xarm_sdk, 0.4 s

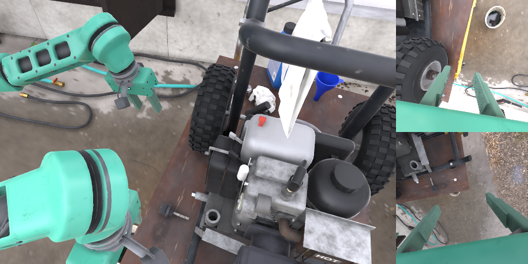R 475 -35 921, 0 0 -100, 0 -100 0, 104. L 365 343 812, 26 12 -96, -97 7 -25, 50. Base. Camera 606 -123 1447, -12 56 -82, 96 28 5
right.set_servo_cartesian([474.8, -35.1, 921.2, -180.0, 0.1, 0.0])
right.set_gripper_position(850)
left.set_servo_cartesian([364.9, 343.3, 812.1, -165.5, 7.7, -92.1])
left.set_gripper_position(405)
base.move(0.0, 0.0, 0.0)

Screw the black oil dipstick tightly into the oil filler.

right.set_servo_cartesian([475.0, -34.9, 921.3, -180.0, 0.0, 0.0])
left.set_servo_cartesian([355.6, 308.8, 719.3, -170.4, 21.4, -130.9])
